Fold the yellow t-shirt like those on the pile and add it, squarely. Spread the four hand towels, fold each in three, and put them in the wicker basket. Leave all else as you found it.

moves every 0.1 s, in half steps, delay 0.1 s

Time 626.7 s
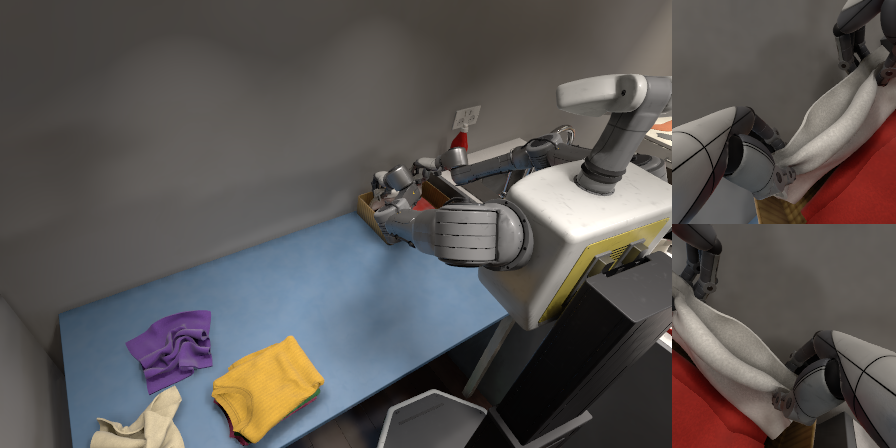C541 R602745601489599513434483574006t518544632i524566635m506566635r489561631e677657519 L563745575495599516530517406004t518455633i524435636m506435635r489441631e555680457

R510520476t502522490 L511520478498500498500t502477489
R512520474497500496500t502522490 L510520476498498498500t502477489
R514520473t502522490 L510520476496498499500t502477489
R514518473497500496500t502522490 L510518476496496499500t502477489
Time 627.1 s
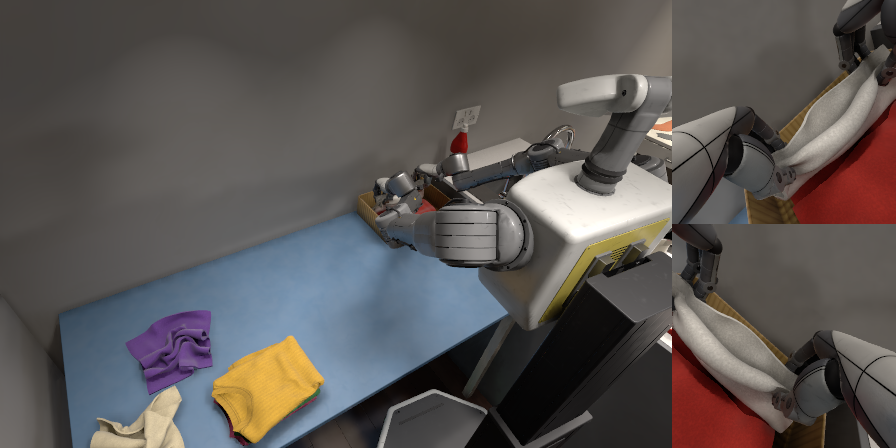C541 R604751597491599511434486574006t518544632i524566635m506566635r489561631e680660517 L565751571496599514531514406004t518455633i524435636m506435635r489441631e556684455

R514520472495500497500t502522490 L510518476496496499500t502477489
R512518474495500497500t502522490 L512516476496498499500t502477489
R512516474495500497500t502522490 L511514478493500497500t502477489
R512514474495500497500t502522490 L509514478493500497500t502477489
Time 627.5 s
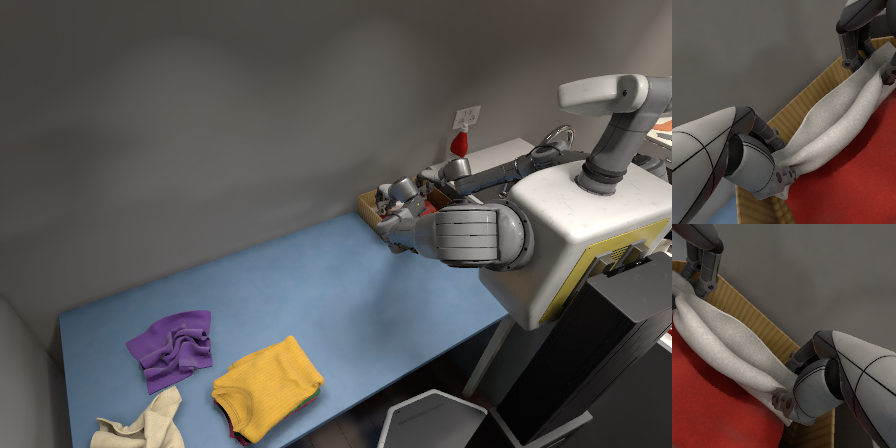C541 R607755592493599508434489574006t518543632i524566635m506566635r489561631e682661517 L568755567496599511533511406004t518455633i524435636m506435635r489441631e557686453

R512514476495500495500t502522490 L509514478493500497500t502477489
R511514478495498495500t502522490 L511514480493500497500t502477489
R509510480495498495500t502522490 L509510482493500497500t502477489
R507508483495500497500t502522490 L506506485496500499500t502477490e501494506
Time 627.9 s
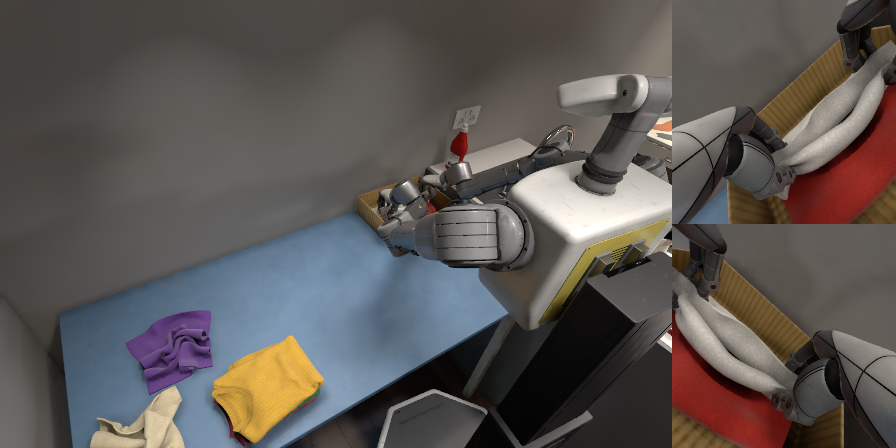C541 R610758588496600505434493574006t517543633i524565635m506566635r489561631e684661517 L570758563499600506533506406004t518455633i524436636m506435635r489441631e558687452

R504504487495500497500t502523490 L504504487496500499500t502477490e497490509
Rt502523490 Lt502477490
R499498494t502523490 Lt502477489
Rt502523490 Lt502477489
